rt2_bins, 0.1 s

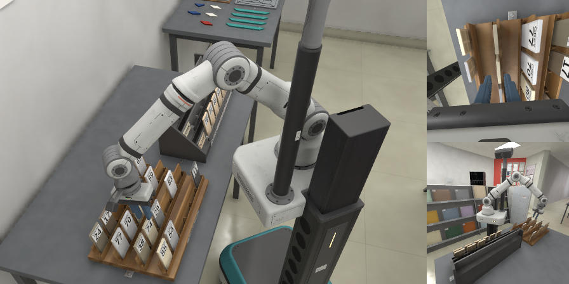R 3 566 154, -11 -17 -98, 59 78 -21, 22. Base. Camera -706 648 1113, 66 -28 -69, -38 -92 1

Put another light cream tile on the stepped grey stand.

0 128 128 128 129 128 128 203 128 128 128
